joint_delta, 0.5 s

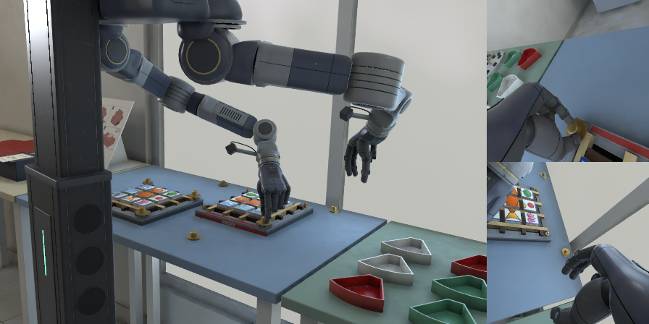R joints 56 83 -99 75 114 -54 -53, 545 -249 173, 0 -1 -100, 50 87 -1, 50, tips 15 14 125, 24 78 125, 7 79 126, -10 40 66, -21 39 60. L joints 9 64 -101 66 110 -57 -76, 382 -82 46, -5 -1 -100, 50 86 -3, 6, tips 15 -31 124, 16 -59 125, 7 -45 63, -10 -43 56, -22 -42 51. Torso joints 650. Base. Camera -534 -953 491, 67 71 -23, 73 -68 2

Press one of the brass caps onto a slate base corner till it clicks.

R504501500506499501502501t499500500i500501500m500500500r500500500l500500500 L506500499511493503507499t499500500i500498500m500500500r500501500l500500500 B500500500
